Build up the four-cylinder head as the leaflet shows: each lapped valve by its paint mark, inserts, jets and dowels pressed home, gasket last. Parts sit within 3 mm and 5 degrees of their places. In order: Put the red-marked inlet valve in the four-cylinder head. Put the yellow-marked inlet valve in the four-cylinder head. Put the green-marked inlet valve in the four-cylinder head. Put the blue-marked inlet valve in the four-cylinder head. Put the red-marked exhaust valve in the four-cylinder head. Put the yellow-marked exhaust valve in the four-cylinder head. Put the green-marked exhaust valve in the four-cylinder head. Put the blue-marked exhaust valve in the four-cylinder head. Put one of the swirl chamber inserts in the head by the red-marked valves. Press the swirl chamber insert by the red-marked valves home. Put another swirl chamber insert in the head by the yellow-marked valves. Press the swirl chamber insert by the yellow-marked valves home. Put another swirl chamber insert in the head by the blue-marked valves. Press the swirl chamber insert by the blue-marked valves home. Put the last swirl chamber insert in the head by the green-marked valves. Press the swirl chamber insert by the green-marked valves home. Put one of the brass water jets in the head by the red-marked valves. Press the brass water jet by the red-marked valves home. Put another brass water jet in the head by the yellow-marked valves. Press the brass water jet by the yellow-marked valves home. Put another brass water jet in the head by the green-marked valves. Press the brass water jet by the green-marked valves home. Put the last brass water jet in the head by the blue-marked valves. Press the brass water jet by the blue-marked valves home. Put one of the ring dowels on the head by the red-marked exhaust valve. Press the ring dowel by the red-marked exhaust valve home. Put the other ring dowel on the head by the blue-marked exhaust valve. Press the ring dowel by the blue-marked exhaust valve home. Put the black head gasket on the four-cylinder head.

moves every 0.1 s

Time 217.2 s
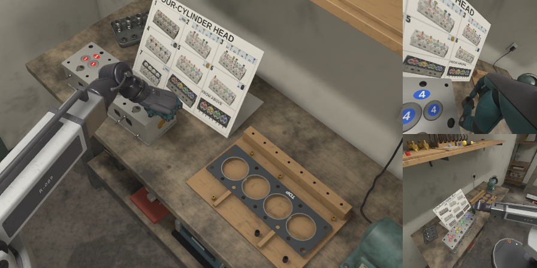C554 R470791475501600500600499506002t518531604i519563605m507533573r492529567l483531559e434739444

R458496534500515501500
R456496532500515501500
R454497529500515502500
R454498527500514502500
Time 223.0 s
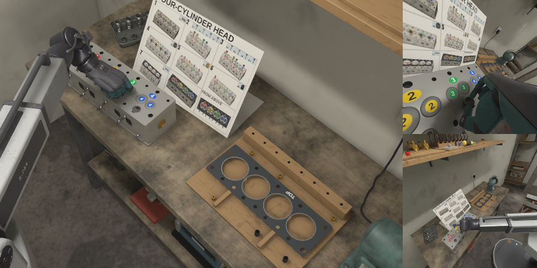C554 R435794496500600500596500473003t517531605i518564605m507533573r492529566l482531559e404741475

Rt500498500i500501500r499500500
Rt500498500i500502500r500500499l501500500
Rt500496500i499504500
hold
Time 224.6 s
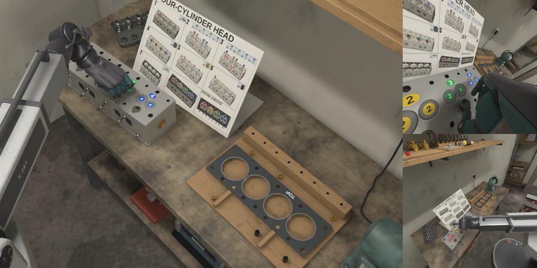C554 R436790496500600499595500470016t517523605i517572606m506536586r491531578l481532570e405737476

R501497500495512502500m500500501
R501498500494513502500
R502499500495512503500
R502499499496511503500
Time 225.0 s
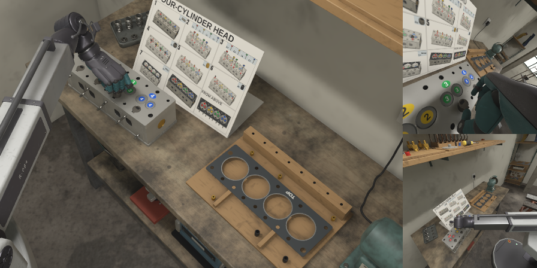C554 R435789495496600492588500453016t517523605i517572606m506536587r491531578l482532570e408736484

R502500499496509502500
R502500499496507502500
R502501500497507502500
R501501500498507502500
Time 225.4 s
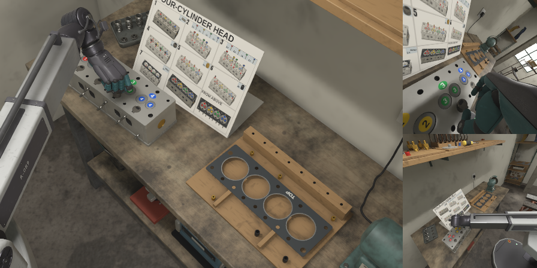C554 R436789495492599488582500443016t517523605i517572606m506536587r491531578l482532570e411737489

R501501500498505502500
hold
hold
hold
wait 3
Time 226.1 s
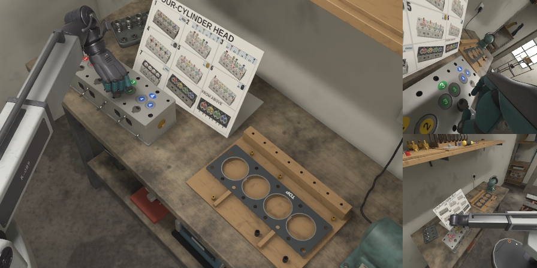C554 R435789495490599487579500439016t517523605i517572606m506536587r491531578l482532570e412737491

R501507499
R500513499
R499513500
R500510500
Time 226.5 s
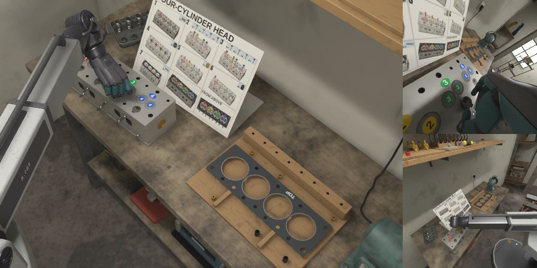C554 R435793495489599486579500439016t517523605i517572606m506536587r491531578l482532570e412741491

R501508500
R501505500
R501502500
hold
hold
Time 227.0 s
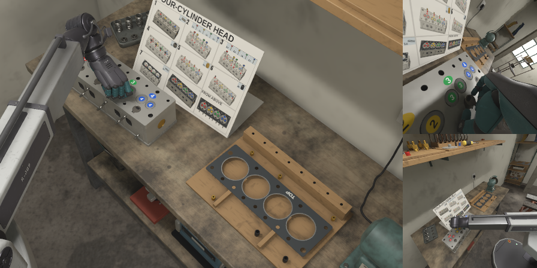C554 R435795495490599486579500439016t517523605i517572605m506536587r491531578l482532570e411743491

hold
R501502499
hold
hold
R501501500
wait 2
Rt500504499i500497500
Rt500505499i500495500
hold
Rt500503500i500496500
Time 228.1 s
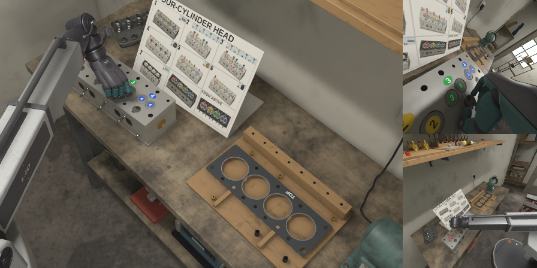C554 R435795495490599486579500439010t517527604i517569605m506536587r491531578l482532570e411743491

Ri500496500
Rt500502500i500496500
Rt500502500i500498500
Rt500501500i500500501
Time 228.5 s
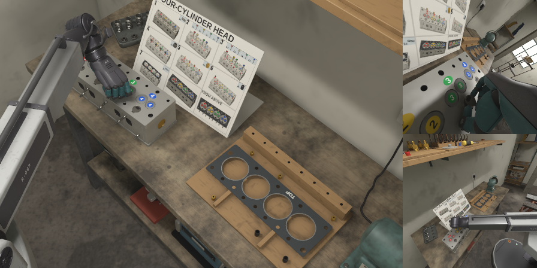C554 R435795495490599487579500439007t517529604i518567605m506536587r491531578l482532570e411743491

Rt500501499i500498499m500500499
Rt501503498i501495498m500498496r500499496l501499497
Rt501505498i501493497
Rm500498496r500499496l502499496
Ri501493497m500498496r500499496l502500496
Rt501506498i501493498m500498496r500499496l502500496
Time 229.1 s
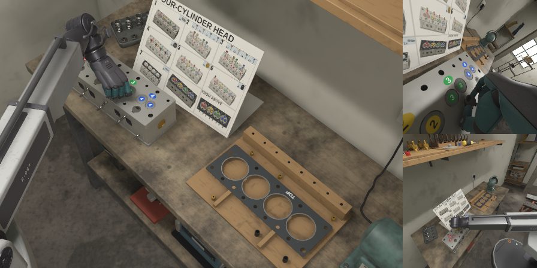C554 R435796495490599487579500439005t517530604i518565604m506534582r491530574l483531565e411743491

Rm500499496r500499496l501499496
Rm501499496r500499496l501499496
Rm501499496r500499496l500499496
R501499500m500499496r500499496
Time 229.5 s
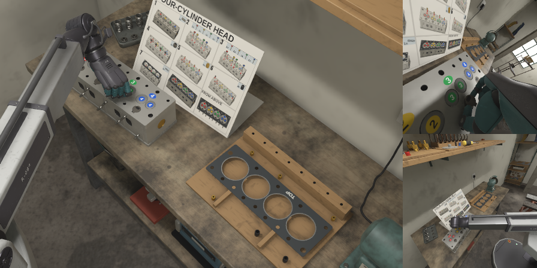C554 R435795495490599487579500439004t518530604i518565604m507532576r492529570l483530560e411743491

R501496500m500499496r500499496l500500498
R501493500t500505498i501494498m500500496r500500496l501501498
R501491499t500503498i501497499l501501499
R501492499t499502498m500501500r500501498l501501502
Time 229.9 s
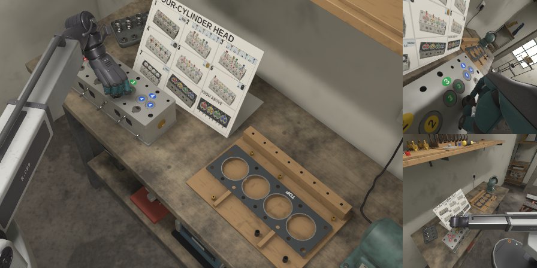C554 R435794495489599487579500439004t518530604i518565605m507532572r492528566l483531557e411741491

R502494500m500501503r500501500l500500504
R502497500
Rt500502499m500501503r500501501l500500504
R501499499
hold
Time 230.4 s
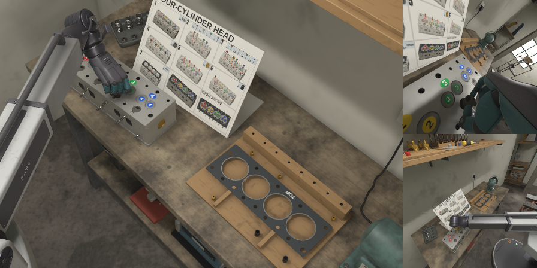C554 R435791495490599487579500439005t518530604i518566605m507533575r492530569l483531561e411739491

hold
R505495497500501500500
R510490492501501499500
R520489481502501499500
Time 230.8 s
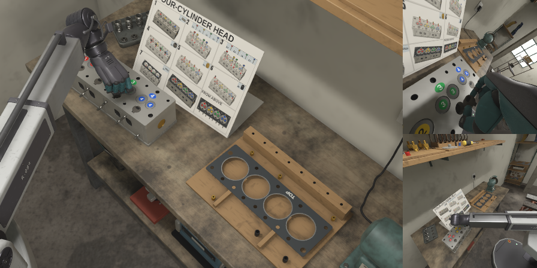C554 R437789493490599488579500438005t518530604i518566605m507533576r492530569l483531561e413737489

R530493471503502498500
R537496465503503497500
R540499462503503496500
R541502461504503496500i500496498
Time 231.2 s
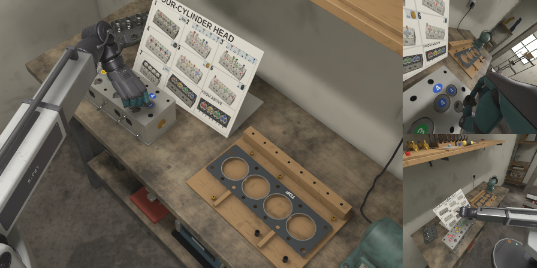C554 R451787480493599492576500435005t518530604i518566605m507533576r492530569l483531561e424736475

R542504461504504496500t500503498i500495498m500500499r500499497l501500500
R541506462504504496500t500504498m500499497r500499496l501500499
R541509462504504495500t500505498i501494498m500499496l501500498
R540511462504503495500i501493497r500500496l500500498
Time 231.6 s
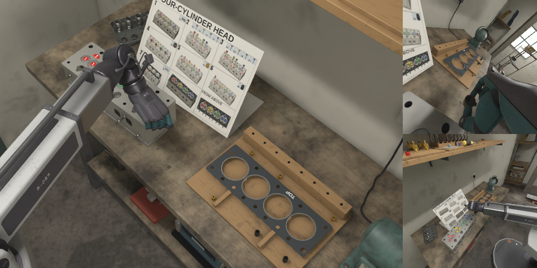C554 R471791462499600500572500431004t517530604i518565605m507533572r492529567l483531559e436738458

R540513462504503495500t500506497m500500497
R539516463504504495500t501506497r499500497l500500499
R539519464504504495500
R538522465504504495500
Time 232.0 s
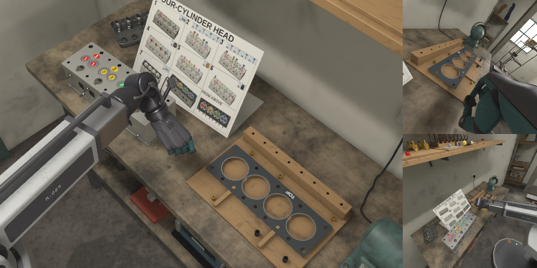C554 R485797448505600505569500428004t518530604i518565605m507533570r492529565l483531557e447744442

R537526466504503495500
R534530468504503495500
R531534471503503495500
R523533478502503496500
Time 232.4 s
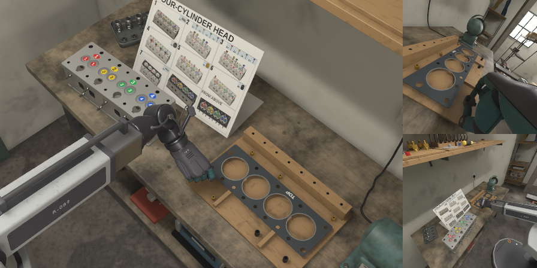C554 R501811433512599511565500424004t518530604i518565605m507533570r492529564l482531557e457755429

R515530486502502497500
R508521493
R503512497501501499500
R501505499t500505498i501495498r500500498
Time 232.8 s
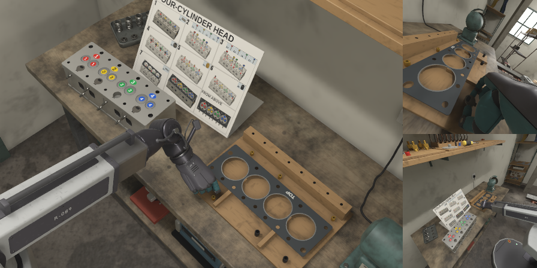C554 R504819431515598512564500423004t518530604i518565605m507533570r492529564l482531557e459763426

Rt499503499i500497499r500500499
R501500500t499502499m500500503r500501500l501500503
Rm500500504r500501502l501500504
Rm500500505
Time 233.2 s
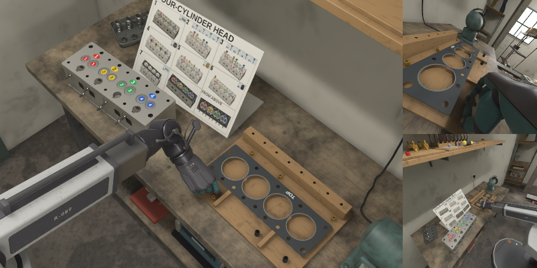C554 R504819431515598513564500423004t517530604i518565605m507533573r492530566l483531559e459763426

R501502500r500500502l501500503
R501503500
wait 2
Ri500498499
Rt500501500i500499500
Rt500499500i500501500l500500499
Rl500500499
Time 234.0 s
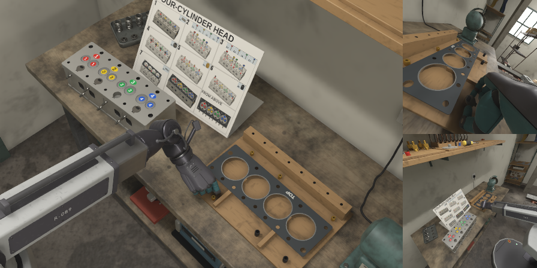C554 R504820431515598513564500423005t517529604i518566605m507533575r492530568l483530560e459764426

Rt500499500i500501500l501500500
R502501499t500498500i500501500l500500501
Rt500496500i500503500
Rt499494500i499506500m500501503r500500503l500500502
Ri499505500m499502507r499501504l500501506
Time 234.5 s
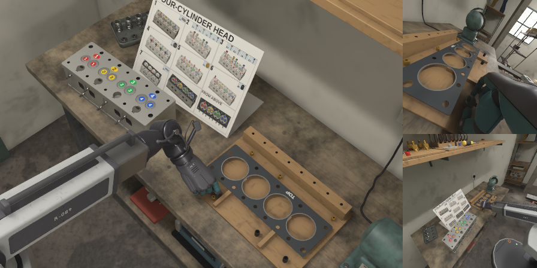C554 R504820431515598512564500423011t517525604i517570605m507533576r492529569l482530561e460764426

Rt500498500m499503508r499502505l500501505
Rm499502507r499502504
Rm500501503r500501503l500501502
Ri500499500m500501503l500501502
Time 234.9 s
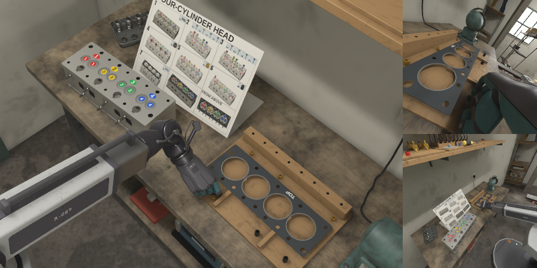C554 R504820431515598512564500423016t517523604i517573606m506535585r492531575l482532566e460764426

Rr500500502l500501502
Rm500501502r500500503l500501505
Rr500500502
R501495500
R500490500
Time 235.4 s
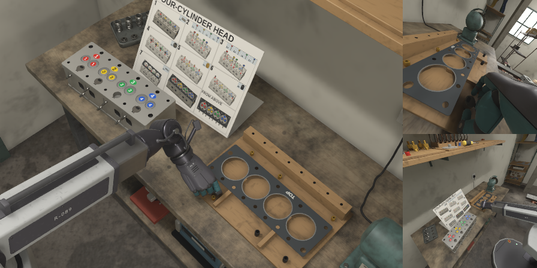C554 R504818431515598512564500423016t517523604i517572606m506536586r491532578l482532570e460763426

R500487500
R501488500
R501492499
R501495499
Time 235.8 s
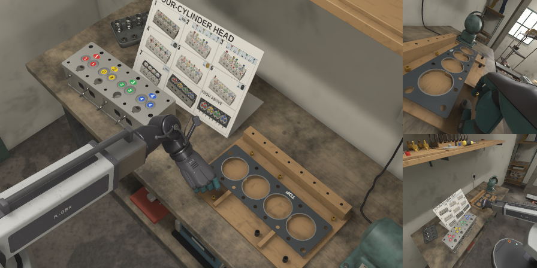C554 R504814431515598513564500423016t517523604i517572606m506536586r491532578l482532570e459759426

hold
hold
hold
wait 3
R501493500t500501500i500498499
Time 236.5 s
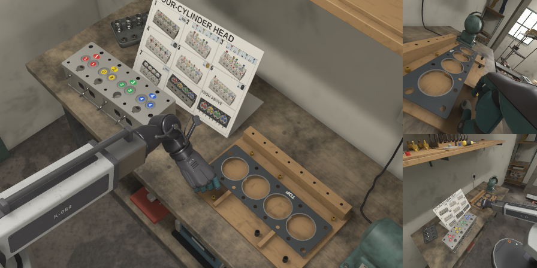C554 R504813431515598512564500423016t517523604i517572606m506536586r491532578l482532570e459759426

R501488500t500504499i501495498m500499498r500499498l501500499
R501491499t500501500i500499500m500500501r500499500l501500500
R501497499
Rm500501501l500500501
hold
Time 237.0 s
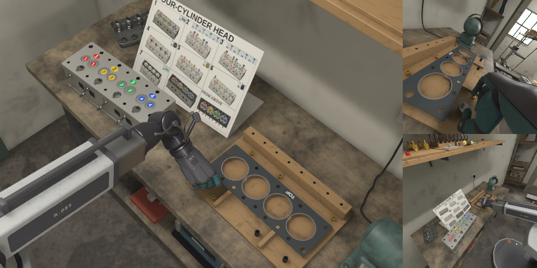C554 R504810431515598512564500423014t517524604i517571605m506536586r492531578l482532570e459756426

hold
Rt501498503i500504505m499502503
Rt501490511i499515512m498512519
Rt499478516i501525513m498539534
Rt497471514i506528507m499560531
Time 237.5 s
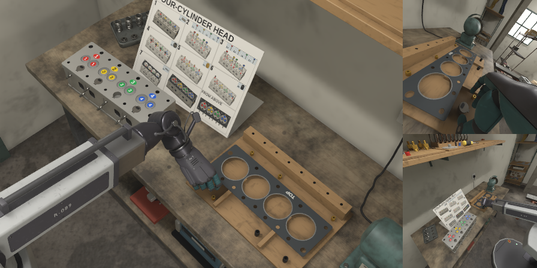C554 R504810431515598512564500423050t517509618i517591619m503559614r492531578l482532570e459756426

Rt496477507i506517502m499552517
Rt500487501i505507500m503533503
Rt502494500m502514499
Ri502501500
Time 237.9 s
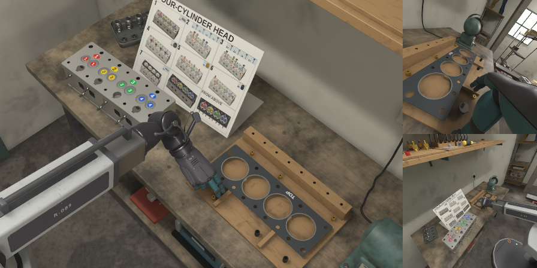C554 R504810431515598512564500423093t516492622i523603619m505603623r492531578l482532570e459756426

Rt499502500i501499500m501497500
R501499500498498502500t498507500i500496501m500492500
R502499500496495504500t498510500i500493502m500489500
R502498500494492506500t499511500i500491503m500489500
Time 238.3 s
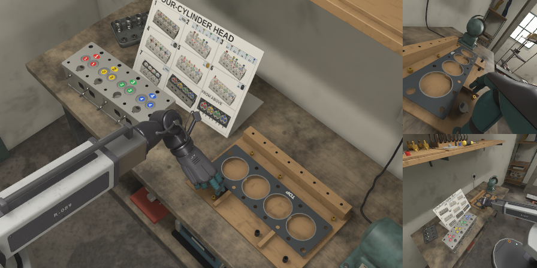C554 R504810431511599509568500426083t515498622i524598620m506595623r492531578l482532570e460755426

R502498501493491508500t500511500i500490503m500489500
R502498501493491508500t500511500i500489502m500489500
R501499500493492506500t500510500i500491501m500489500
R500500500494493505500t500508500i500491500m500489500
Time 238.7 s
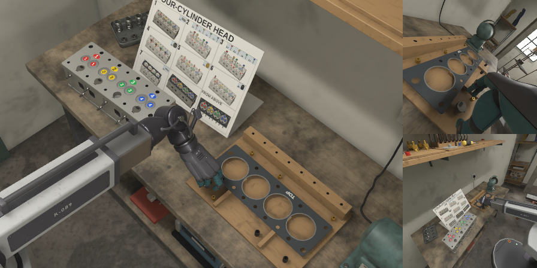C554 R503809431500600499576500435057t515511622i524585623m506581623r492531578l482532570e463754428

R500500501495494504500t500506500i500490500m500489500
R501501500495495504500t500505500i500489500m500495500
R501501500496496504500t500506500i500495500m500496500
R501501500497497503500t500507500i500495500
